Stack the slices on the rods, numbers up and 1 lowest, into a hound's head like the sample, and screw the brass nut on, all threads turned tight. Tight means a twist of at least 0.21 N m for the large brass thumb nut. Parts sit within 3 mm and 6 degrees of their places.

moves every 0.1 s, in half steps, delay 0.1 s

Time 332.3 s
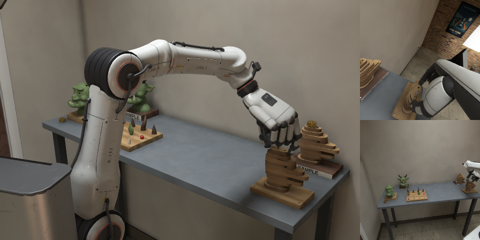C521 R576622527516597518574500433036t520527677i521605678m509564592r486559582l469558574e466549460

R471480468t501493500i500508500m500499507r500498506l500499502
R460478463t501495500m500498510l501496504
R440476468505504496500m500499509r500500505l501496505
R418472482510510490500m500500506r500501505l501498504
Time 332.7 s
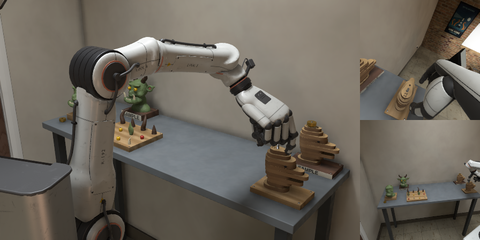C521 R567617519518596520573500432046t521521677i521613678m509562601r486558588l470554579e457547451

R397476512514516483500i501500500r500500503
R384484541519520479500m500500502r500500503l501500502
R381490556523522474500r500500502l501500502
R382494562525524471500r500499502
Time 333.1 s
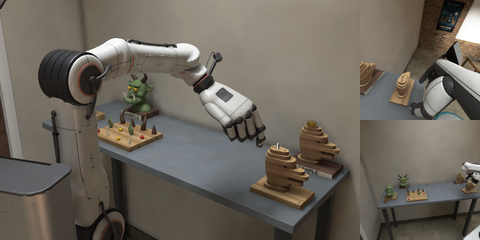C521 R544612526538588529563499422046t521520677i522613679m509562605r486558592l470554582e448547440

R385496564522524472500r500499502l500501502
R391498566520522475500
R412500556514516483500
R434500542508510488500l500501501
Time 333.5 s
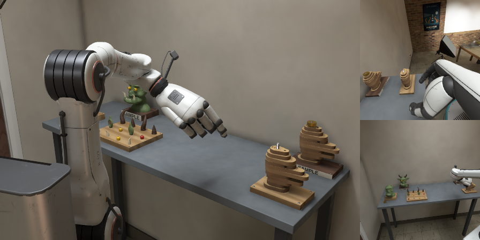C521 R522611539559574532549499413046t521520677i522613678m509562605r486557594l470555584e451546445

R455500530505506493500
R470500523505502496500
R484498513
hold
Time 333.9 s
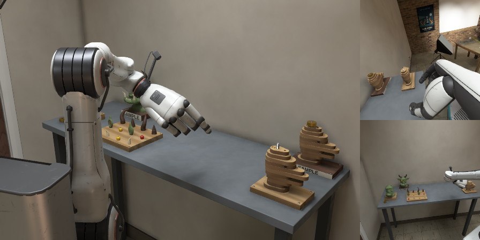C521 R515610544563570533546500411046t521520677i522613679m509562605r486557594l470555585e451547451

hold
hold
B501501500
B502505500
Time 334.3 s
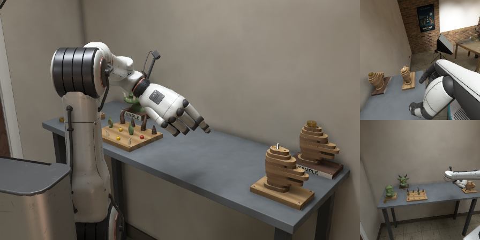C521 R515610544563570533546500411046t521520677i522613679m509562605r486557594l470555585e451547450

B504510500
B507516500
B509521500
B511526500
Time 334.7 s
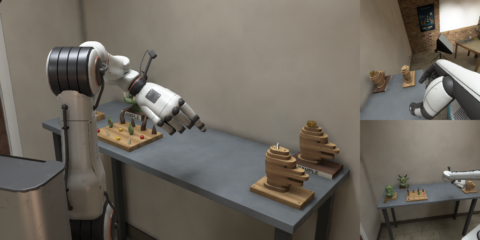C521 R511610548563571533547500412046t521520677i522613678m509562605r486557594l470555585e448547453

R500500500 B513531500
B515536500
B517541500
B519545500
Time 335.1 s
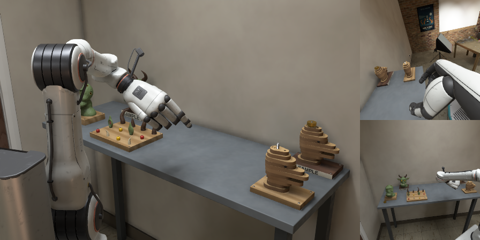C521 R498610560563571533547500412046t521520677i522613679m509562605r486557594l470555585e433547466

B521549500
B522551500
B523554500
B524559500
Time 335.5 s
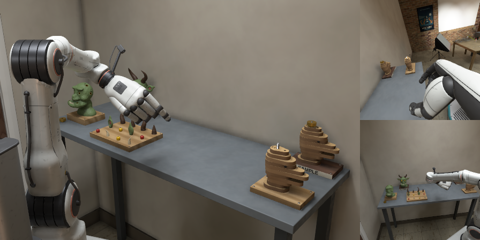C521 R480610576563571533547500412046t521520677i522613679m509562605r486557594l470555585e415547482

B526562501
B526562501
B527564500
B528566500
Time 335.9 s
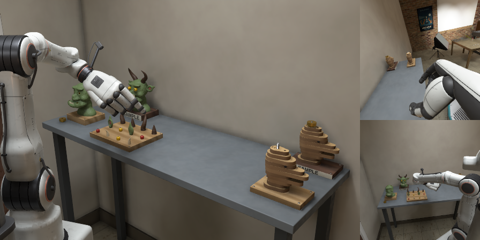C521 R457610596563570533547500412046t521520677i522613679m509562605r486557594l470555585e393547502

B529568500
B529569500
B529568500
B528566500
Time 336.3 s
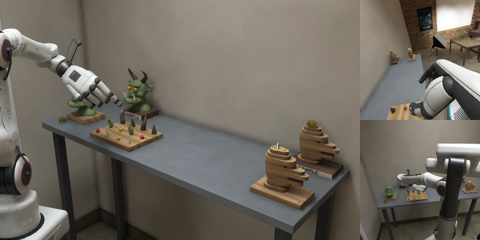C521 R432610618563570533547500412046t521520677i522613679m509562605r486557594l470555585e368547524

B528566500
B528566500
B527564500
B525561500
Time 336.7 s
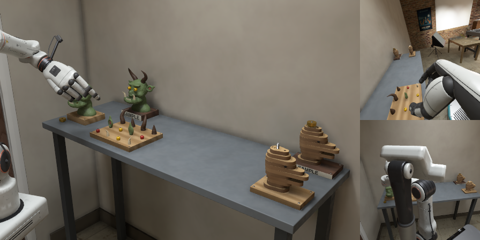C521 R412610636563570533547500412046t521520677i522613679m509562605r486557594l470555585e351547539

B524558501
B524556501
B523554500
B521550500
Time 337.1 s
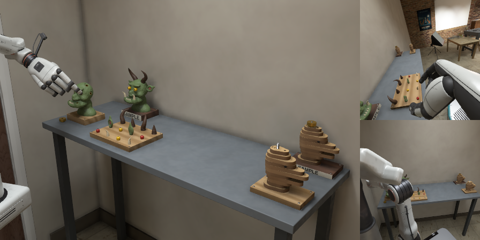C521 R389611657563570533547500412046t521520677i522613679m509562605r486557594l470555585e325547562

B519546500
B518541500
B516537500
B513532500
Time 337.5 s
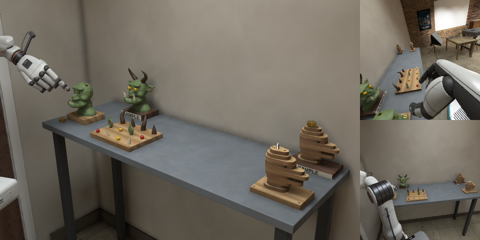C521 R374611670563570533547500412046t521520677i522613679m509562605r486557594l470555585e310547576

B511528500
B509522500
B508517500
B505512500
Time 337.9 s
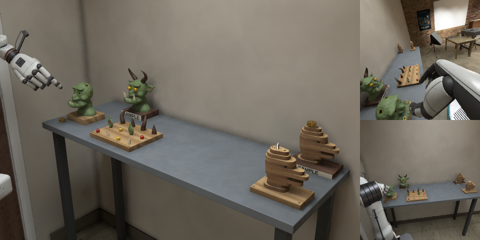C521 R365610677563570533547500412046t521520677i522613679m509562605r486557594l470555585e302547583

B503506500
hold
hold
hold
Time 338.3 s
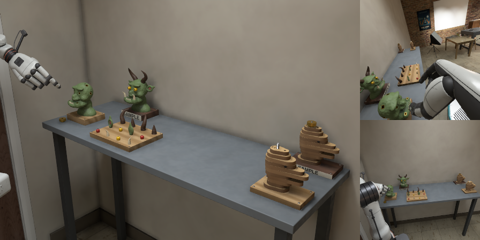C521 R364610679563570533547500412046t521520677i522613679m509562605r486557594l470555585e300547584

hold
R495510504498502503500t500503500i500497499
R490520510496502509500t500508500i500492499
R486530520491504516500t500512500i500488500
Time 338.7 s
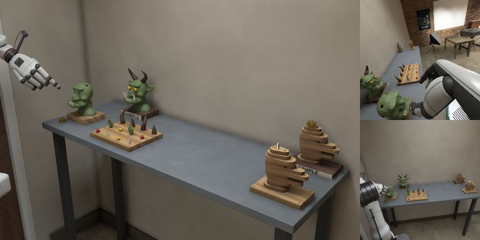C521 R363613679561573531546500411041t521523677i522609678m509562605r486557594l470555585e301547587

R484536523487506525500t500501500i500499500
R486544531483508535500t500504500i500496500m500500498r500500498l501500498
R488550538482510544500i500496500m500500501r499500500l501500500
R491556545480510550500t500505500i500496500r500500501
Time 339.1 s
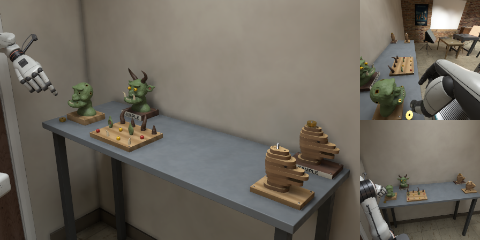C521 R358623686542589518540500408031t521530677i522602678m509562604r486557593l470555584e303550602

R496556544480510550500t501501500i500499500m500500501r500500501l500500501
R505560549481510548500t500505499i500496499m500500498r500500498l500500498
R512564552485510546500t500501500i500499500m499500500r500500499l501500500
R517558549492508533500t500504500i500496500m500500499r500500499l500500499
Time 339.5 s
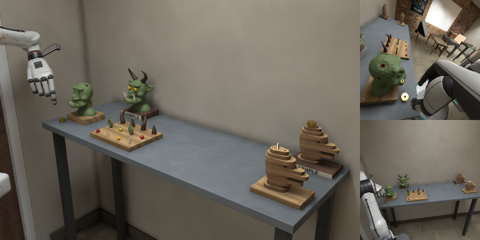C521 R357637696508600502532499405025t521534676i522599678m509562604r486557593l470555583e312561625

R522544539496504517500t500500501i499500500m500500501r500500501l500500501
R519528528500500507500t500502500i500498500
R516518519t500499500i500501500
R509506508i500501500
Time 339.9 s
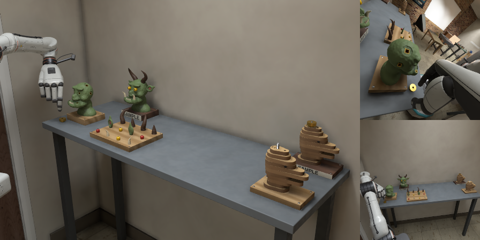C521 R360645703499600499530499405023t522535677i522598678m509561605r486557594l470555584e317569635

hold
R501496498t500499500
hold
hold
